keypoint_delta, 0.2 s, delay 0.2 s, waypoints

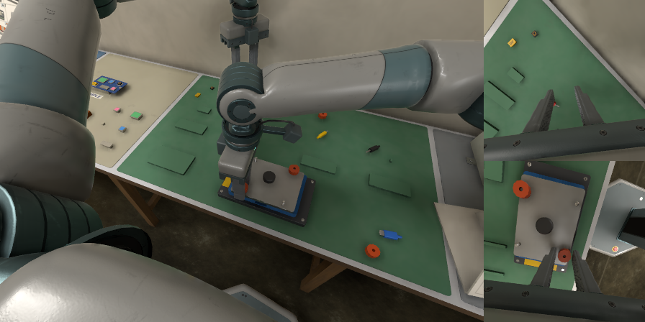R 1 458 277, 0 100 0, -30 0 -95, 33. L 9 408 654, 0 100 0, 86 0 50, 43. Base. Camera 513, 0 79 61, 100 0 0

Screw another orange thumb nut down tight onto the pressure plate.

R501500500505500475494500526 L500500499500500502500500502 B500500500
